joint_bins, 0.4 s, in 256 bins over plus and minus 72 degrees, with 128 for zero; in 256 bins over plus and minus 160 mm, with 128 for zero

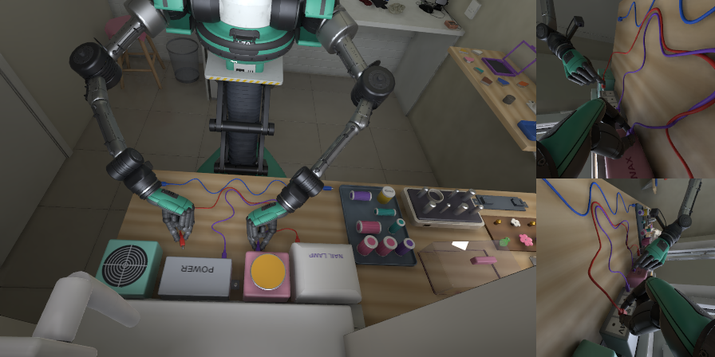R joints 66 42 -69 76 101 -38 -98, 645 -128 68, 64 9 -76, -14 99 0, 0, tips 10 38 124, 16 57 125, 7 45 63, -11 43 56, -22 42 51. L joints 78 35 -92 74 105 -22 -89, 651 74 39, 65 -5 -76, 7 100 0, 0, tips 17 -36 123, 16 -57 125, 7 -45 63, -10 -43 56, -22 -41 51. Torso joints 229. Base. Camera 934 36 730, -59 7 -80, 0 100 9

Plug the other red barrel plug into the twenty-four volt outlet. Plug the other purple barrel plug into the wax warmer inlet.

128 128 128 128 128 128 128 0 129 128 128 128 128 128 128 128 128 128 128 128 128 128 128 127 129 127 129 129 132 123 0 128 128 128 128 128 128 128 128 128 128 128 128 128 128 128 127 128 128 128
